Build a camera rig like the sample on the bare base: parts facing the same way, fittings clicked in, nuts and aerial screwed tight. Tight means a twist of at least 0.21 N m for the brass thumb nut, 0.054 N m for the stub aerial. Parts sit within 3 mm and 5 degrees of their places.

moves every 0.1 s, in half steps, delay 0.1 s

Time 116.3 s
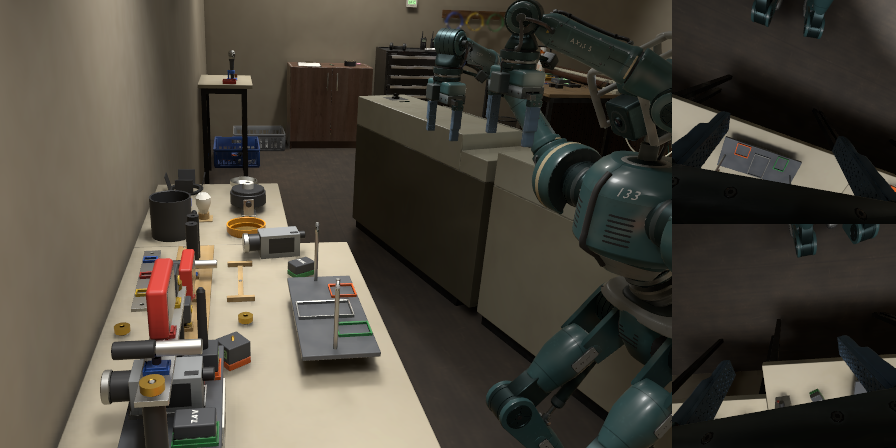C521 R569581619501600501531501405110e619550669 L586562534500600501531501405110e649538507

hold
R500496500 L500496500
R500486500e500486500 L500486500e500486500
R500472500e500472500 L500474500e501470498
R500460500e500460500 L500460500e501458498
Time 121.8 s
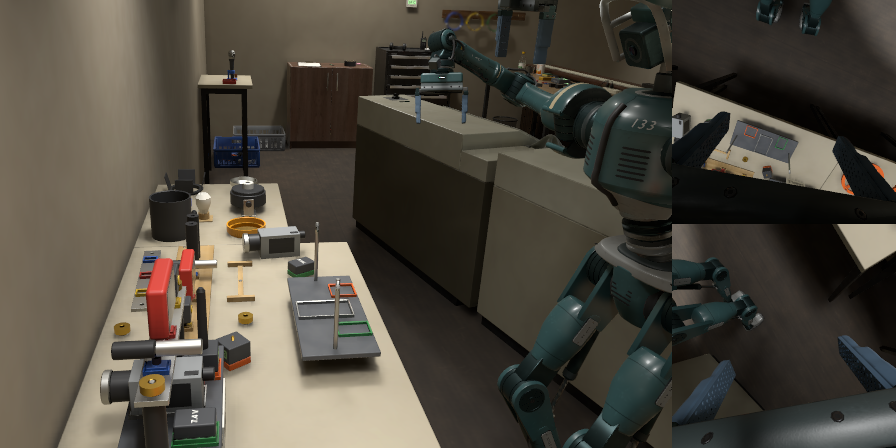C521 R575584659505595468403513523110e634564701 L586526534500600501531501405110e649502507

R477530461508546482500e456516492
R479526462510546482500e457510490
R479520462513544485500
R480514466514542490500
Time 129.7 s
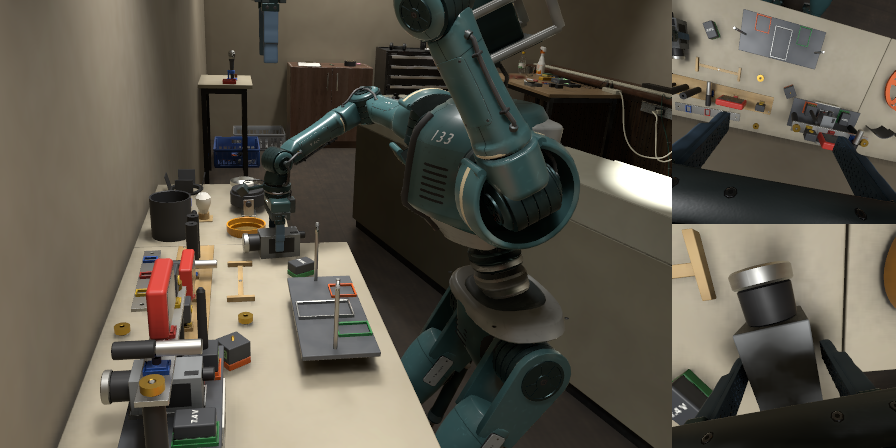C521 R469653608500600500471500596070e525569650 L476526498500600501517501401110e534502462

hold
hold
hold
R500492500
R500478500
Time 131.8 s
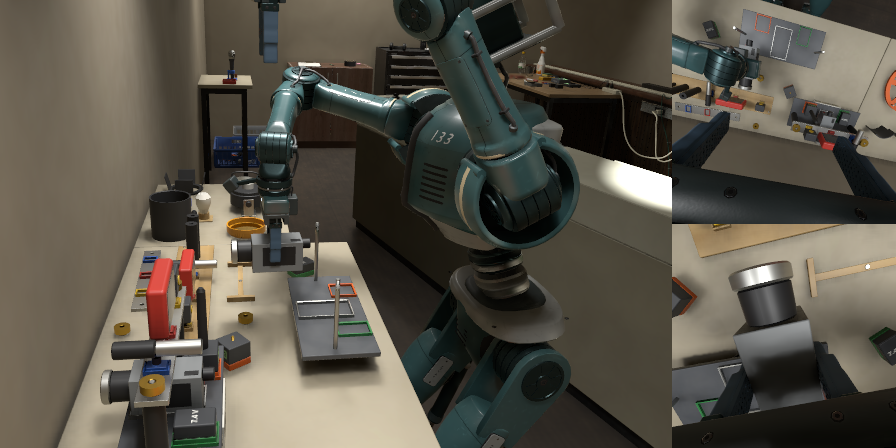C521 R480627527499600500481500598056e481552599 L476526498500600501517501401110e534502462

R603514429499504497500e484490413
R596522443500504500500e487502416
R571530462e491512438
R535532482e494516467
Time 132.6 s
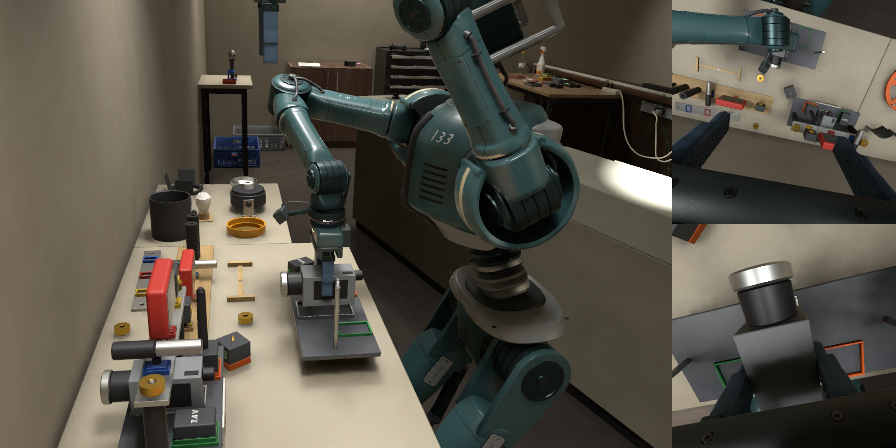C521 R501635514500600500483500599056e478554581 L476526498500600501517501401110e534502462

hold
R496500494
R493504489502502501500
R494508492
R499510497
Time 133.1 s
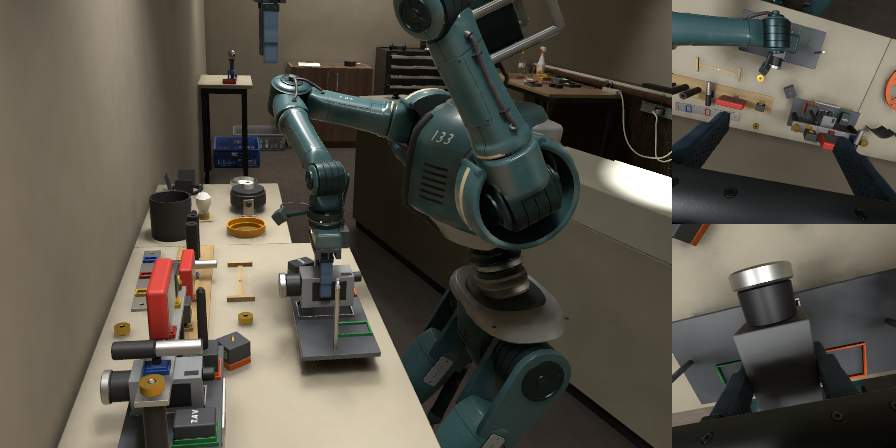C521 R500635513499600500484500599056e478555580 L476526498500600501517501401110e534502462

R500512500
R500516500
R500516500
R500514500
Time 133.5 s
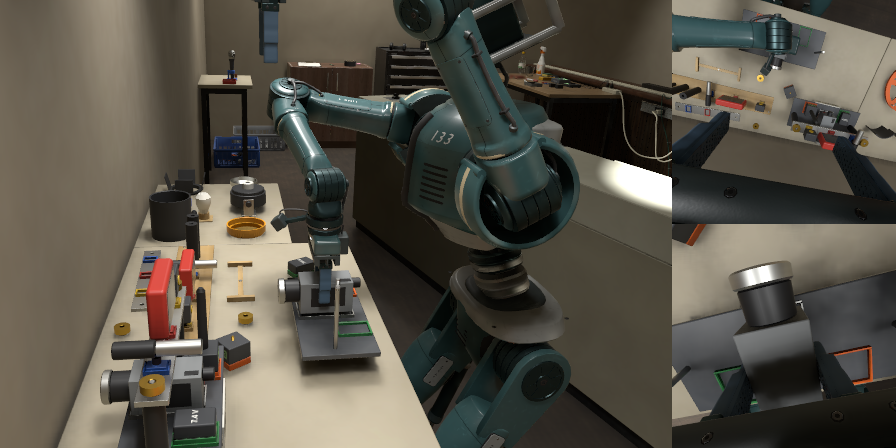C521 R500638512499600501484499599056e478557579 L476526498500600501517501401110e534502462

R500508500
hold
R500500500
hold
R500502500500500500512
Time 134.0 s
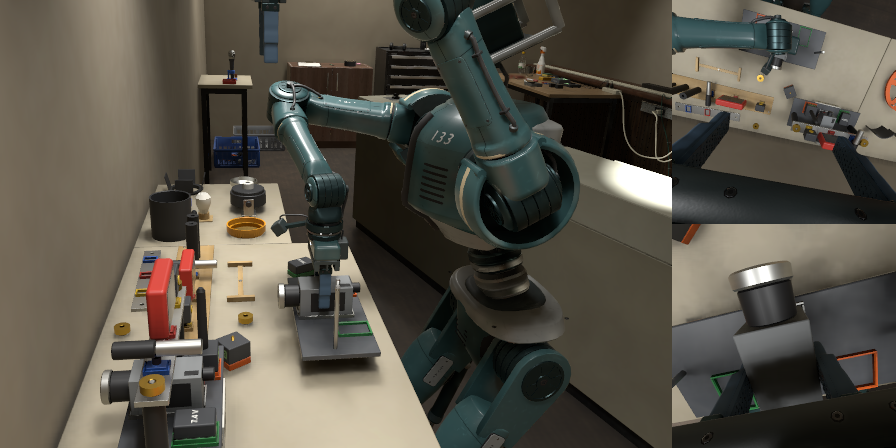C521 R500640512499600501484499599056e477558578 L476526498500600501517501401110e534502462

hold
hold
hold
R500498500
R500484500
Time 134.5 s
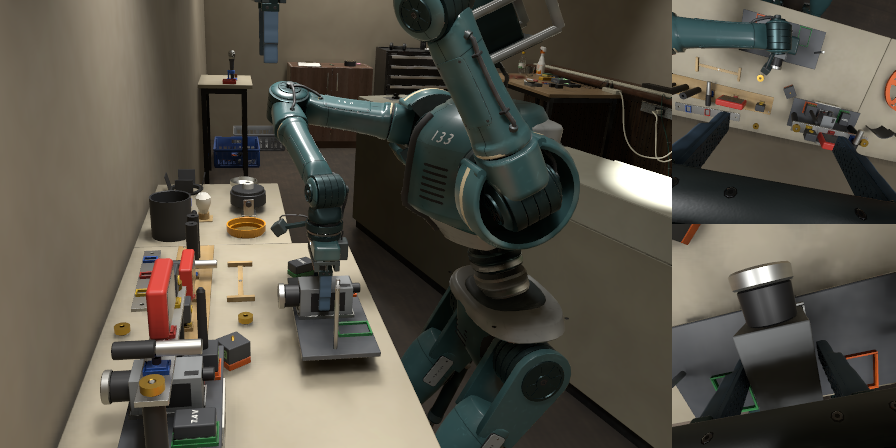C521 R499641512499600500484499599068e477558578 L476526498500600501517501401110e534502462

R500468500500498500490
R499444502
R493430508500498500500
R470434532500490500500
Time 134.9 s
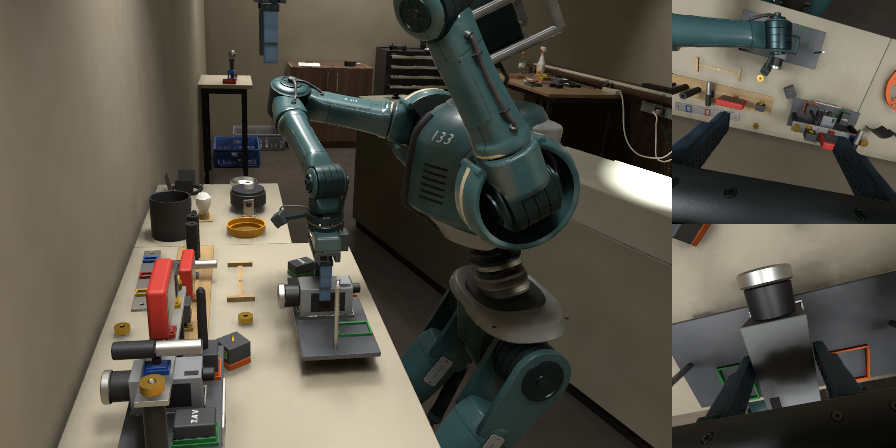C521 R499634512499600501483499599058e478554580 L476526498500600501517501401110e534502462

R445452564500484500500
R432474591500480500500e523490611
R433490609500478500500e532500620
R446504619500478500500e543512626
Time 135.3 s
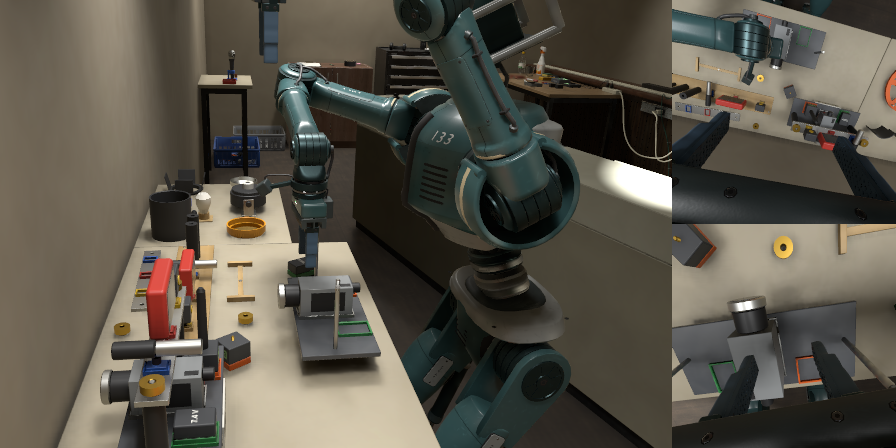C521 R488623527499600500472500596058e483550603 L476526498500600501517501401110e534502462

R459516625500478500500
R475526627502476501500
R488534627502476501500
R505546621502478501500
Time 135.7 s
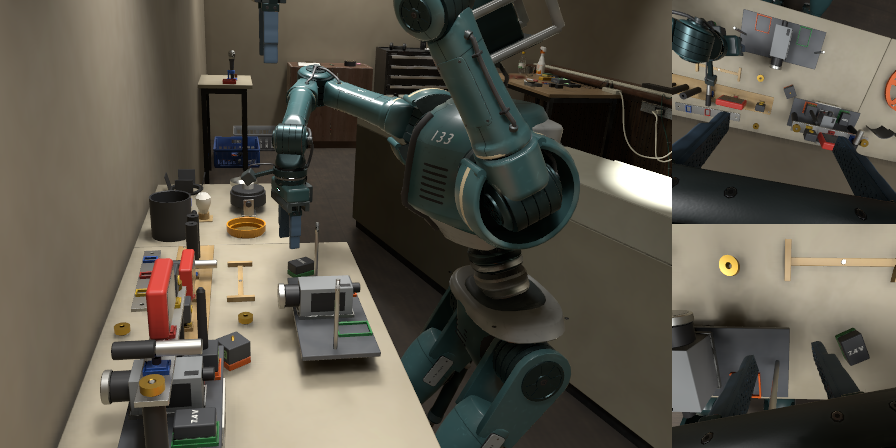C521 R481626550500600500458500591058e492554623 L476526498500600501517501401110e534502462

R517558615500478500500
R524572594500478500500e575534567
R523580571502480501500
R515566538502486501500
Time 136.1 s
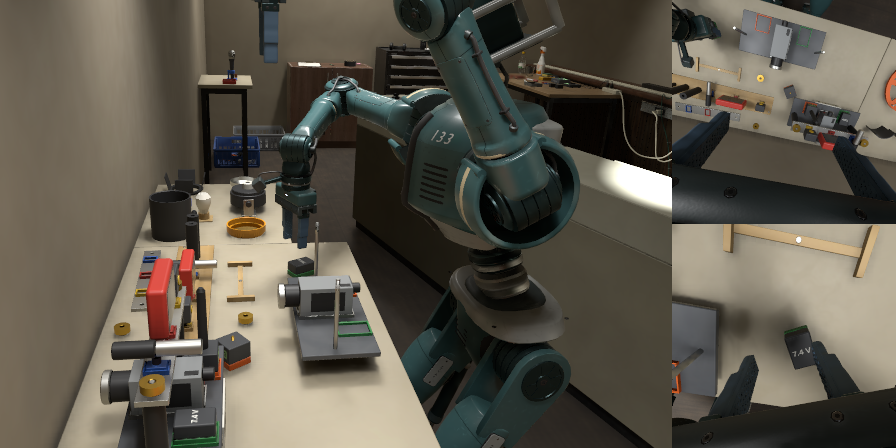C521 R484638573500600499444501583058e509563641 L476526499500600501517501401110e534502462

R506544515
R499520502
R500506500
hold
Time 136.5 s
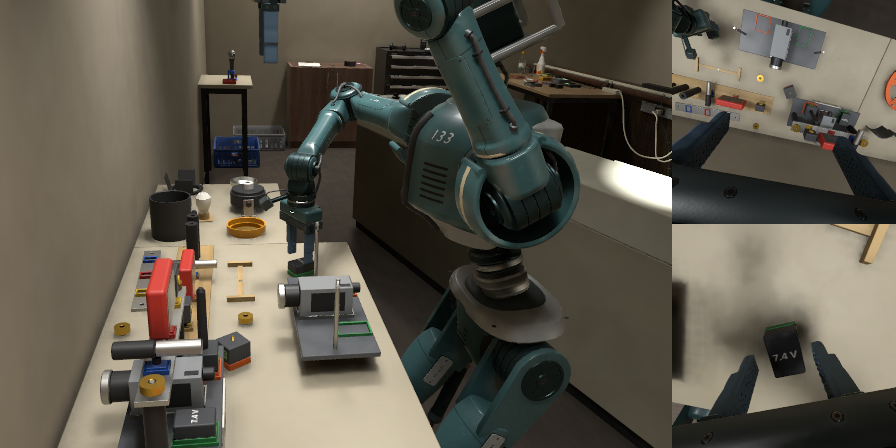C521 R486648579500600500439500579058e512566644 L476526498500600501517501401110e534502462

hold
R503518503
R506536506
R506544506
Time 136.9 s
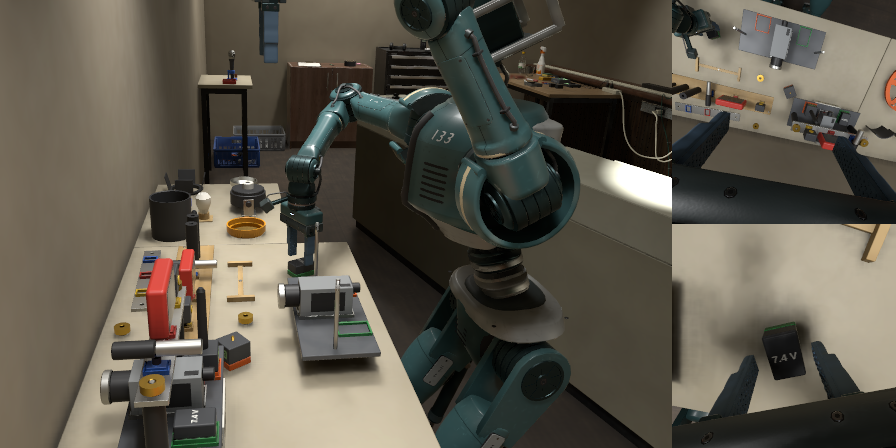C521 R487652579500600500439500579058e512567643 L476526498500600501517501401110e534502462

R501538503
R500522500
hold
hold
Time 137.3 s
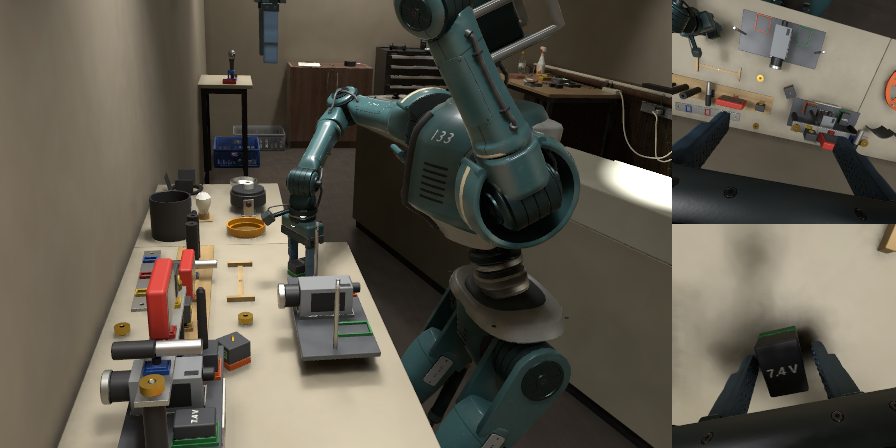C521 R487657579500600500439500579058e511569643 L476526498500600501517501401110e534502462

hold
hold
R500500500500500500468
hold
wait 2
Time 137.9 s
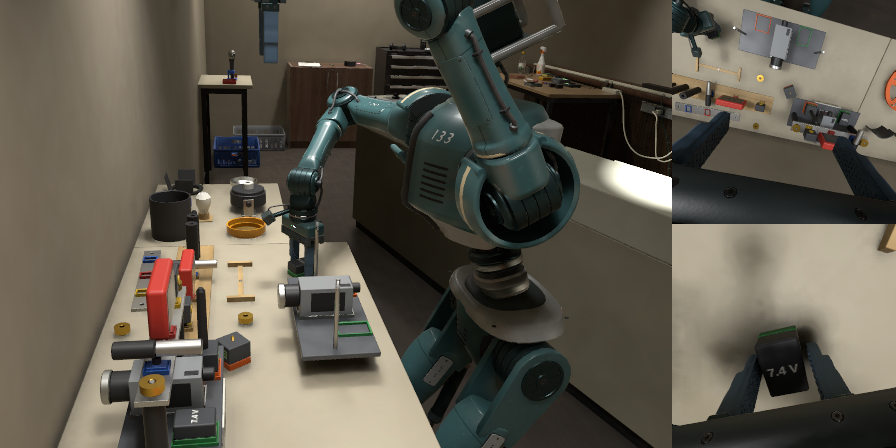C521 R487657579500600500439500579039e511569643 L476526498500600501517501401110e534502462

hold
hold
R498492499
R499480497
R485460480500504500500
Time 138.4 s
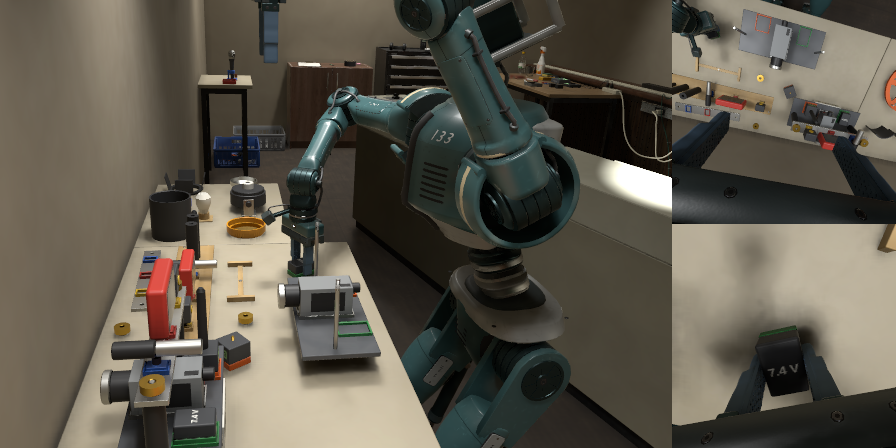C521 R487656579500600500439500579037e511568643 L476526498500600501517501401110e534502462

R462436454500510500500
R446422426500512500500
R444422408500514500500
R454426397500514500500
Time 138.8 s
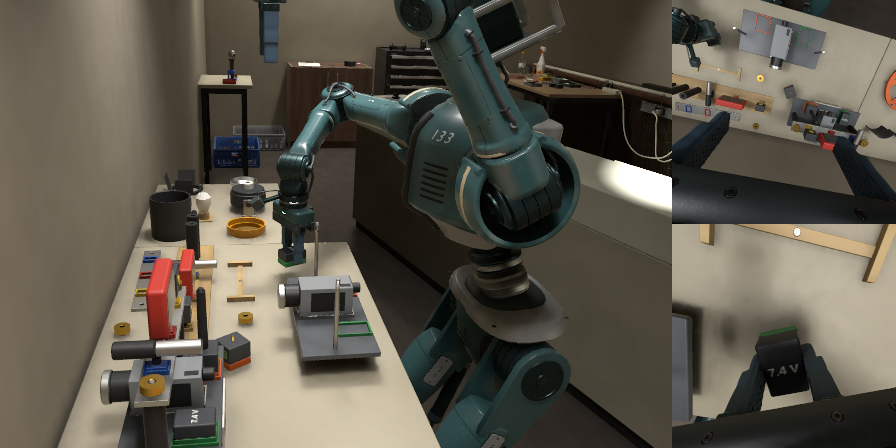C521 R479643568500600500444500583037e500563634 L476526498500600501517501401110e534502462

R465428390500514500500
R479432384498514499500e438460406
R497436381498514499500
R516440381500514500500
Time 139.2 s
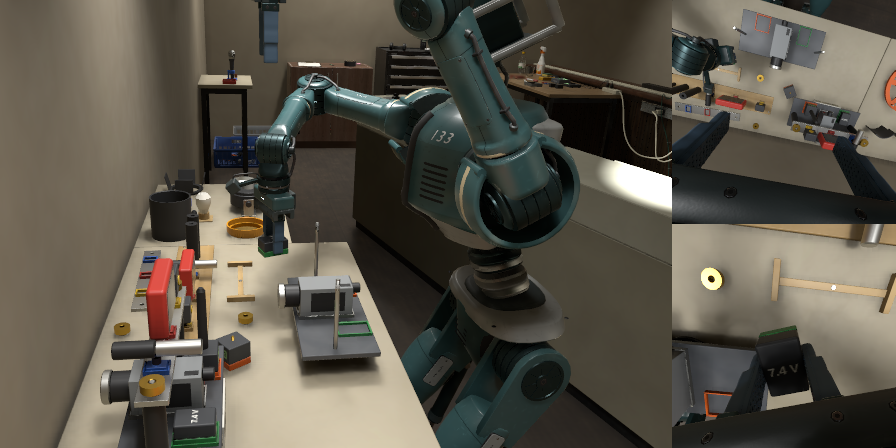C521 R472628545500600500454500589037e486555614 L476526498500600501517501401110e534502462

R537446382500516500500
R556456386498516499500
R573468391498514499500
R587482400500514500500e490470396
